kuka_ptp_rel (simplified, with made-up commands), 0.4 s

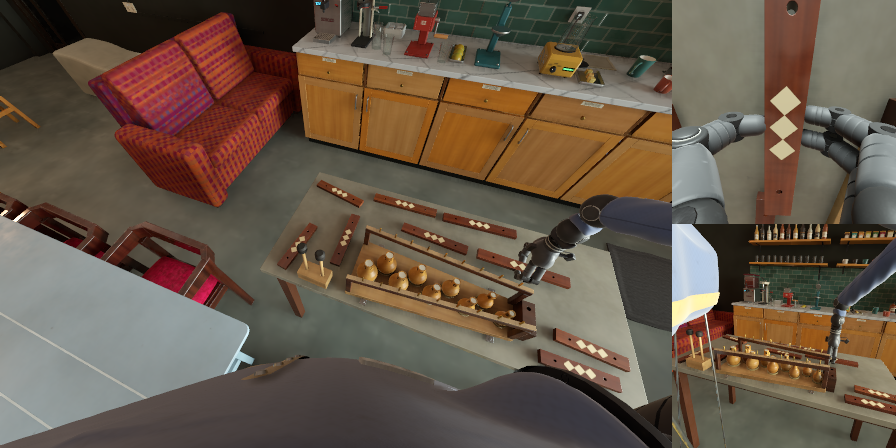R joints 75 74 -114 91 -51 -5 -53, 581 -684 40, 1 0 -100, -94 35 -1, 37, tips 0 -30 158, 15 29 160, -15 29 160. Torso joints 888. Base. Camera 128 -8 933, 57 4 -82, 5 -100 -1

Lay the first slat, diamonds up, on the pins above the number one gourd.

PTP_REL {A1 7.66, A2 3.58, A3 1.53, A4 8.97, A5 -9.20, A6 -1.75, A7 4.76}
GRIP(21.9)
